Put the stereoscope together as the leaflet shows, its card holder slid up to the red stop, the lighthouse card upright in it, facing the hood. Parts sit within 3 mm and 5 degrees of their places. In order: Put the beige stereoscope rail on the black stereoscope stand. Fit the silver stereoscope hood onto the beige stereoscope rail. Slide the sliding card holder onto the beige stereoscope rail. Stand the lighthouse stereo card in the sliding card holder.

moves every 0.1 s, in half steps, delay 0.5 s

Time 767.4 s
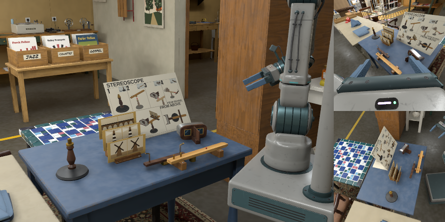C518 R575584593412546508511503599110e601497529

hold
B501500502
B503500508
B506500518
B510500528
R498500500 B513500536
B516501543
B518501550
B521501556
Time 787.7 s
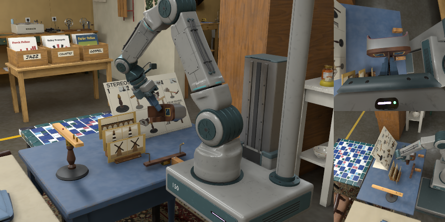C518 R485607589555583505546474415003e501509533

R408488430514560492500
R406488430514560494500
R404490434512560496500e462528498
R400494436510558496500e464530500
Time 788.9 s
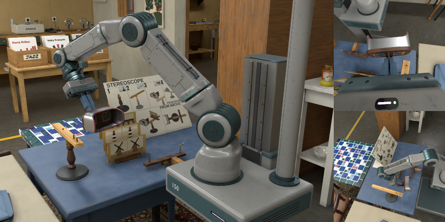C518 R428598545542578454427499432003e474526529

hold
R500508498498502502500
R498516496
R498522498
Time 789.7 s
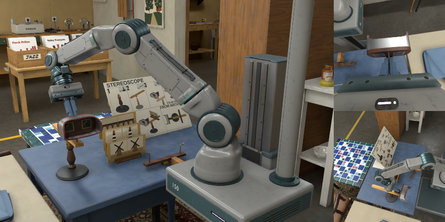C518 R418603539532578446415499447003e471529529

R502508496506500504500
R502506496506500504500
R502506496506500504500
R502504496506500504500
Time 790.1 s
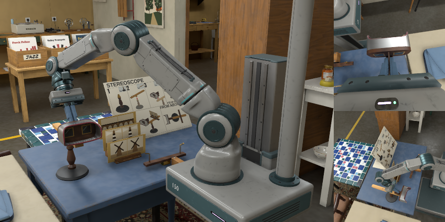C518 R418607539532578446415499447003e470530529

R502504498506500502500
R502504498
hold
hold
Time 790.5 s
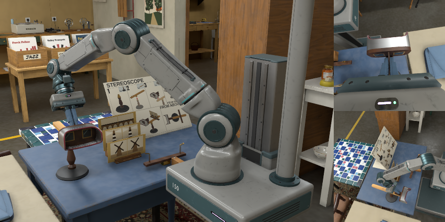C518 R418610538529582450415498447003e471528527

R500502500500500500522
hold
hold
hold
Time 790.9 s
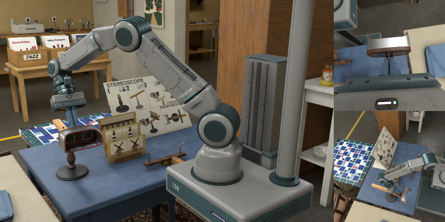C518 R418610538528583453415499447003e472527526

hold
hold
R500476506
R502452514500502500500
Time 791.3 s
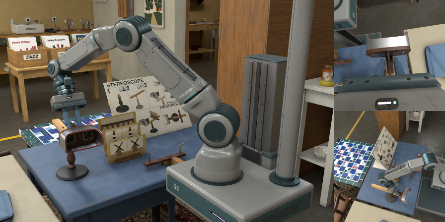C518 R418611538528583453415499447025e472527526

R522444526500512500500
R546454538500522500500
R570482544500530502500
R582512544500534502500
R586528544498536500500
R584534544498536498500
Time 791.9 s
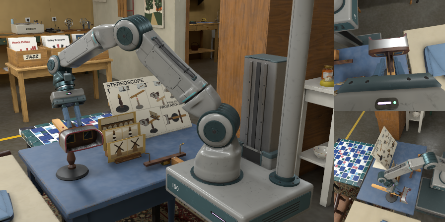C518 R420603541527584452413499450025e475524527

R584536544500538498500
R582538542500538498500
R582540542500540498500
R582540544500540498500
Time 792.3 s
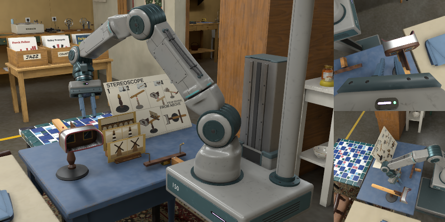C518 R434602549515584447405498469025e487516529

R584540542502540498500
R584542540502540498521
R582544540502542498500
R582546540502544498500
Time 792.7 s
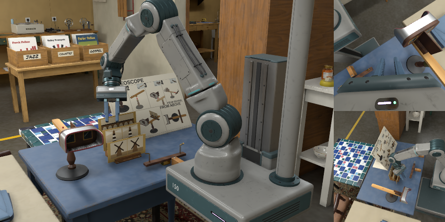C518 R452611558501583444400499497025e494513533

R582546540502544498500
R582546538502544498500
R582548538502544498500
R582550538502544500500
